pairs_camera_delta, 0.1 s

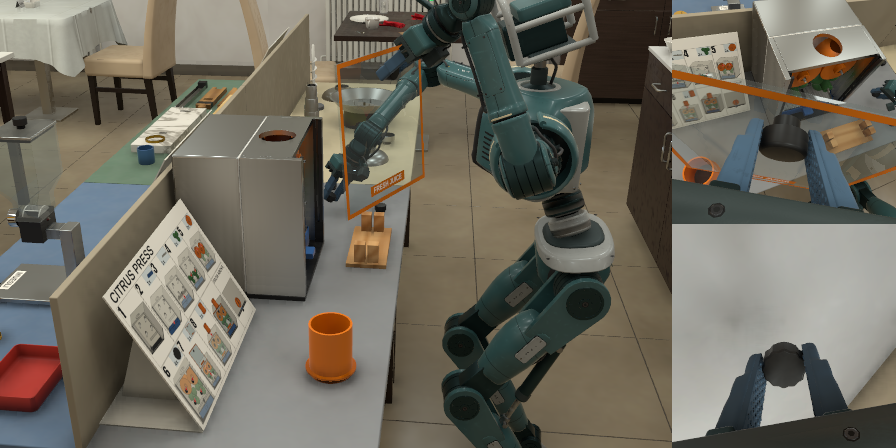R -14 -80 2267, -48 77 42, -74 -11 -66, 31. L 100 -281 1484, -60 43 68, 59 -33 73, 35. Base. Camera 1685, -1 -91 -41

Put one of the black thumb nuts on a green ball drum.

R: position x=+0 y=+1 z=-6 rotation rx=+0.2 ry=-0.2 rz=+0.4 grip=-31 | L: position x=+0 y=-1 z=+0 rotation rx=+0.1 ry=-0.1 rz=+0.2 grip=-35 | base forward=+0 left=+0 turn_left=+0.0
